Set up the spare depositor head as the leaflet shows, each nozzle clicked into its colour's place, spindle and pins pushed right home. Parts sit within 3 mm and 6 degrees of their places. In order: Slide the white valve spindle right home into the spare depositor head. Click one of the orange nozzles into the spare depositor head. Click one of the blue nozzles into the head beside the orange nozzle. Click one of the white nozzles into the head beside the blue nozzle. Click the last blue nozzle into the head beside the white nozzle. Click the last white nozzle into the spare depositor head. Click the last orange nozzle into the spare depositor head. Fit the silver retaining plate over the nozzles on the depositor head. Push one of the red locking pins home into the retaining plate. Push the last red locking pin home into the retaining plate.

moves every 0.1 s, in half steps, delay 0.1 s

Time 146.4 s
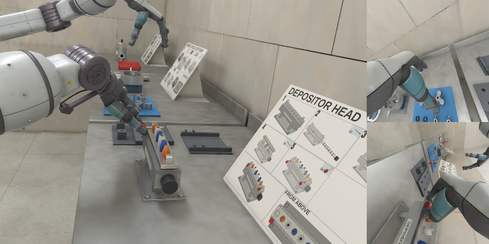C517 R476572473569571516477500597019t523530653i522585655m509555588e369556364 L468523589500600500415501447119t521513652i530370654m506370654e359510640

R486466498t499501500m500500503e500492500
R483458497t501504500m500500503
R484448499t501505500m500500503
R488438504501502504500
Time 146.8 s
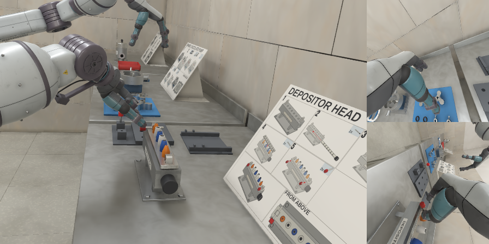C517 R474565472569571516477500597020t521529653i522585655m509555591e369555363 L468523589500600500415500447119t521513652i530370654m506370654e359510640

R487452527505508521500
R487474551510516537500m500500501
R488494563510522545500
R488504565511522546500
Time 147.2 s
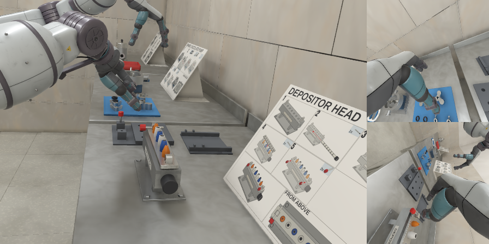C517 R470556479556582514486492599018t521531654i523585655m509555592e380550368 L468523588500600500415501447119t521513652i530370654m506370654e359510640

R487508564514522547500
R486510562514522547500
R487510561513522545500
R488512563513522545500
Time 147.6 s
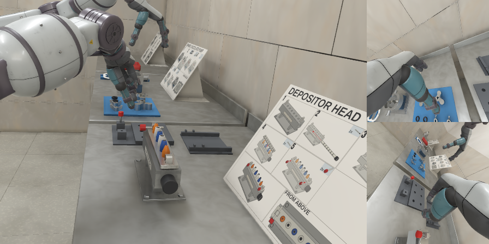C517 R466559493527595515508483598018t521531654i523585655m509555593e391544373 L468523588500600500415501447119t521513652i530370654m506370654e359510640

R488512563513522545500
R487512561514522547500
R486514559514522547500
R486514559513522545500
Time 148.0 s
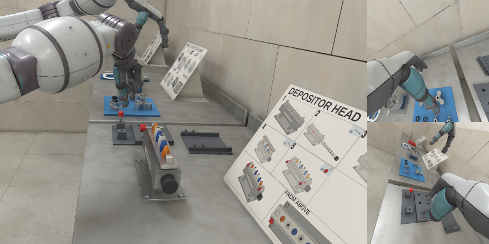C517 R462562507496598521531481593018t521531654i523585655m509555593e399540379 L468523589500600500415501447119t521513652i530370654m506370654e359510640

R486514559513522545500
R486514559513522545500
R485518558513522545500
R487522554514522544500
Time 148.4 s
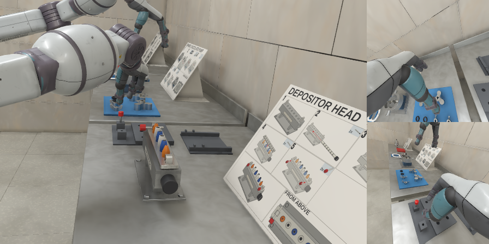C517 R457564520467589532551488585018t521531654i523585655m509555593e405537384 L468523589500600500415501447119t521513652i530370654m506370654e359510640

R489532540514520539500
R490540524509518533500
R493540510508514524500
R496528505506508515500
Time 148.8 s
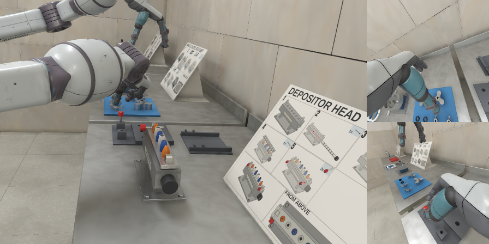C517 R454571528450574544565498576018t521531654i523585655m509555593e407538385 L468523589500600500415501447119t521513652i530370654m506370654e359510640

R498514501503504508500
hold
hold
hold
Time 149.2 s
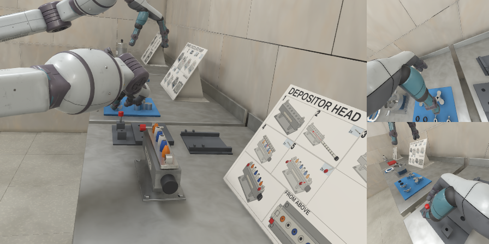C517 R453573529447571547567500574018t521531654i523585655m509555593e406539385 L468523589500600500415501447119t521513652i530370654m506370654e359510640

R499506513t500501500i500498500
R499514526t501505499i501495499m500500499
R499524526t500502500i500498500m499500500
R498530518t500501500
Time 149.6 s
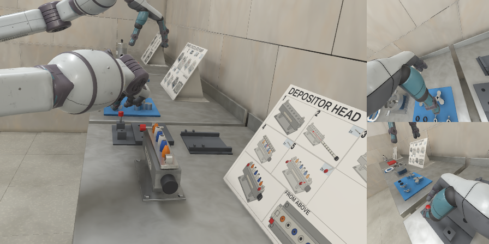C517 R453576532447571547567500574013t521534653i523581655m509555592e409538387 L468523589500600500415501447119t521513652i530370654m506370654e359510640

R500530510m500500501e505510504 Le500498500
R501526502
R500518497
hold
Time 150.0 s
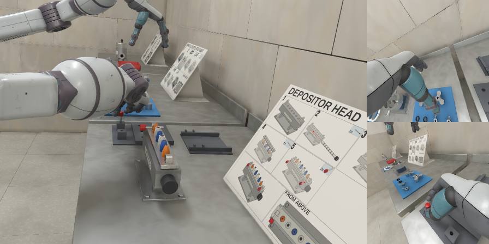C517 R453582533447571547567500574014t521534653i523583655m509554593e410540388 L468523588500600500415501447119t521513652i530370654m506370654e359510640

hold
hold
Rt500504500i501495500
Rt500506500i501494500
Ri501494500
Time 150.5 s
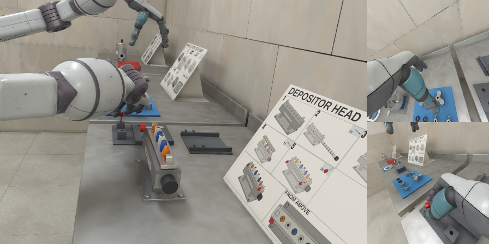C517 R453582534447571547567500574010t521536653i523579655m509554593e410540388 L468523589500600500415501447119t521513652i530370654m506370654e359510640

Rt500505500i501494500
Rt500505500i501494500
Rt500502500i500496500
Rt501506498i501494498m500500499
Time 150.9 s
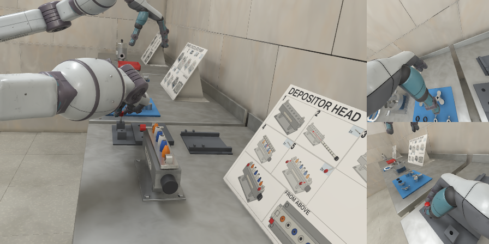C517 R453582534447571547567500574004t521540654i524575656m509555593e410540388 L468523589500600500415501447119t521513652i530370654m506370654e359510640

Rt501512496i502488496m500499496
Rt502517494i503484494
Rm500500496
R500490500t502517495i502483494m500500496
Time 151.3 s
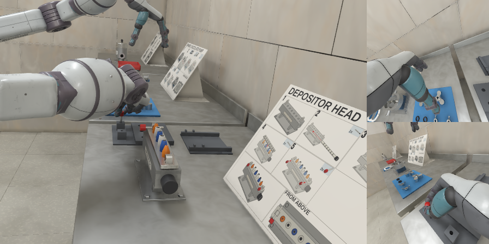C517 R453582533447571547567500574002t521541653i525573655m509554589e410540388 L468523589500600500415500447119t521513652i530370654m506370654e359510640

R500474500m500500496
R500454500500500497500m500500496
R499432498
R496424481498496494500m500500496
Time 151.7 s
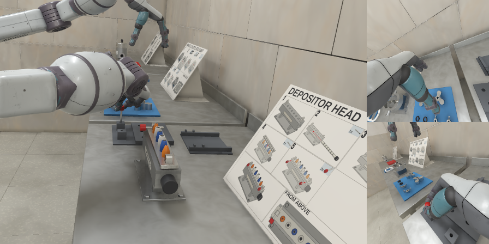C517 R453573533448571547567499574002t521541653i524573655m509554585e409538388 L468523589500600500415500447119t521513652i530370654m506370654e359510640

R491430453496492484500
R487452423493486473500m500500496
R483478404490482465500
R483494394489482461500
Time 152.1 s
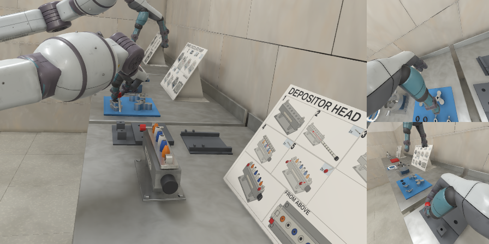C517 R451562519459582540559491580002t521541653i524573655m509554580e400540380 L468523589500600500415500447119t521513652i530370654m506370654e359510640

R482500392489480461500t503517495m500501498e428528448
R483500391489480461500e424526453 Le502502499
R484500393486480461500e425528458
R489504389486480461500e423534462
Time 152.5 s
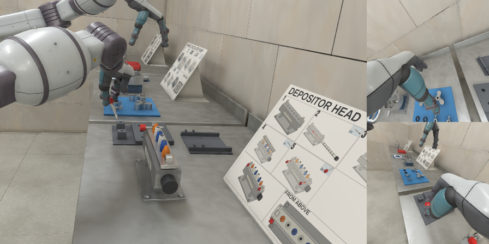C517 R449563495481594529544482588002t521541653i524573655m509555579e383547369 L468523588500600500415500447119t521513652i530370654m506370654e359511640

R496500392488478459500
R502502390486478461500
R508504391486478461500
R513504392488480459500e434534481
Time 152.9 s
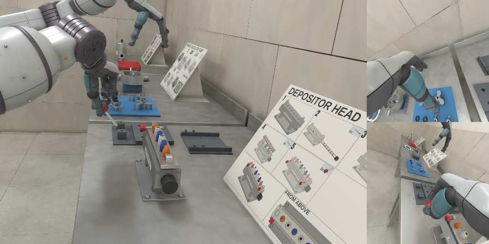C517 R450563471507598520524479595002t521541653i524573655m509555579e368556363 L468523588500600500415500447119t521513652i530370654m506370654e359510640

R519506393488480459500e439528484
R524504394485480459500
R533504395485480459500
R538506399486480461500
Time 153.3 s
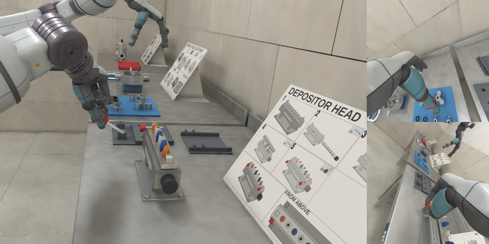C517 R457564448534593515503483599002t521541653i524573655m509555579e356563361 L468523589501600500415501447119t521513652i530370654m506370654e359511640

R541506399486480461500e469524498
R544506400488482459500e470524499
R544506400488482459500e474530502
R543514410489484464500e485526503
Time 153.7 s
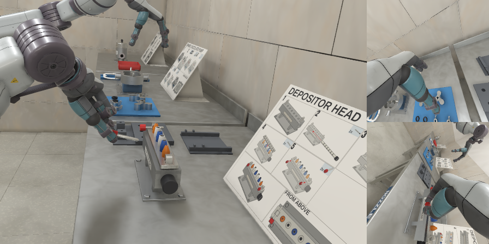C517 R467564427558580515485493599002t521541653i524573655m509555579e350570361 L468523589501600500415501447119t521513652i530370654m506370654e359510640

R542526428490486473500
R537532456493492480500
R526532484
R513522498
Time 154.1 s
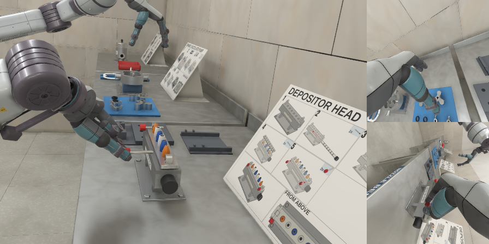C517 R475570416568571516477500597002t521541653i524573655m509555579e349574361 L468523588500600500415501447119t521513652i530370654m506370654e359510640

hold
hold
hold
R500502500
R503502500
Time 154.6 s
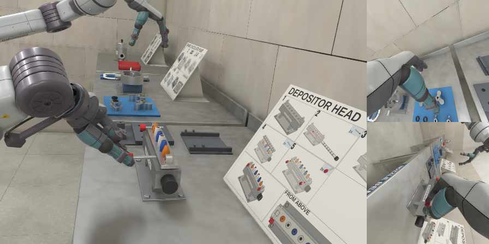C517 R475571416568571516478500597002t521541653i524573655m509555579e349574361 L468523589500600500415501447119t521513652i530370654m506370654e359510640

R508504501500500503500
R512504503
R515506504498502504500
R515504504t504517495m500501500
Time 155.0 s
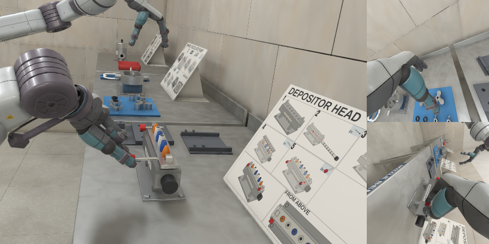C517 R477572417567572515478500598002t521541653i524573655m509555579e351573361 L468523589500600500415501447119t521513652i530370654m506370654e359510640

R514502502
R514502502
R514502502
R515500504
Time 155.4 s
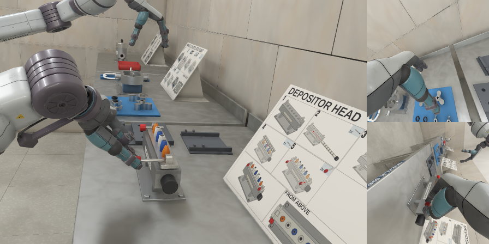C517 R480573417567573514479500598003t521541653i524573655m509556578e354571362 L468523589500600500415501447119t521513652i530370654m506370654e359510640

R521500505
R525500507
R526500506e520480500
R525500507
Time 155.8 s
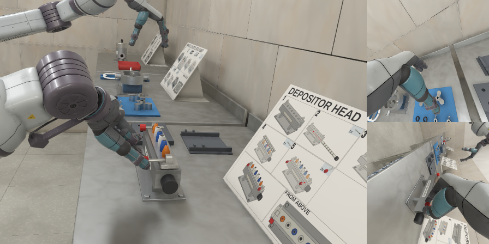C517 R485573418567573514478500598003t521541653i524573655m509556578e358569362 L468523589500600500415501447119t521513652i530370654m506370654e359510640

R522500506
R517500503
R508500501
hold
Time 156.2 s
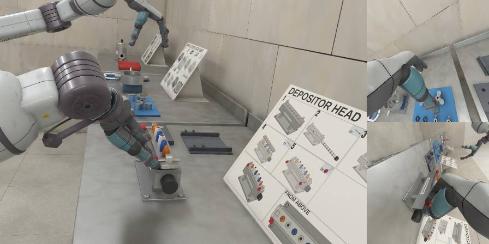C517 R489573419567573514478501598003t522541653i524573655m509556578e361567362 L468523589500600500415501447119t521513652i530370654m506370654e359510640

hold
Rt502509498i501492498
Rt500499500i500499500
Ri500501500
